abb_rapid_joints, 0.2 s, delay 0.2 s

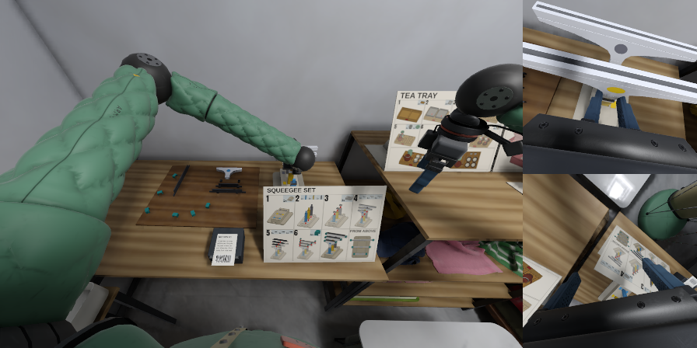R joints 107 78 -93 134 -78 97 2, 522 -376 383, 0 1 -100, -82 58 0, 110. L joints 102 15 -121 109 48 -71 115, 779 -74 168, 67 6 -74, 9 -100 0, 25. Torso joints 695. Base. Camera 145 3 700, 73 8 -68, 11 -99 0
T_ROB_R: MoveAbsJ [106.9,78.4,-92.8,134.5,-78.2,97.0,1.8], vmax, fine, tool0;
T_ROB_R: g_MoveTo 110.0;
T_ROB_L: MoveAbsJ [102.0,15.0,-121.0,108.8,47.6,-71.3,114.7], vmax, fine, tool0;
T_ROB_L: g_MoveTo 25.5;
Set_torso [695.2];
Set_base [0.0,0.0,0.0];

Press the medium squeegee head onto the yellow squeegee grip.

T_ROB_L: MoveAbsJ [101.0,14.8,-121.2,108.4,46.6,-71.3,115.1], vmax, fine, tool0;
T_ROB_L: g_MoveTo 1.4;
Set_base [0.0,0.1,0.0];
